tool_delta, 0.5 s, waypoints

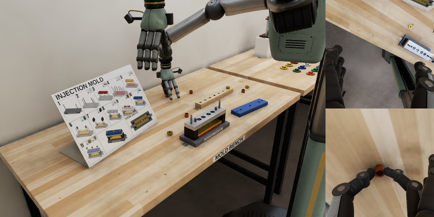R 3 630 1456, 2 100 -5, 45 -6 -89, 14, tips 0 -17 145, 23 90 139, 0 14 146, -23 90 139. L -26 243 838, 0 100 0, 38 0 92, 126, tips 0 76 145, 23 -74 147, 0 -74 147, -23 -74 147. Base. Camera 655, -2 45 89, 100 4 0

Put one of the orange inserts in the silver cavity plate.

R495535454500498501486t500508497i500493504m500489496r500496502 L500500500
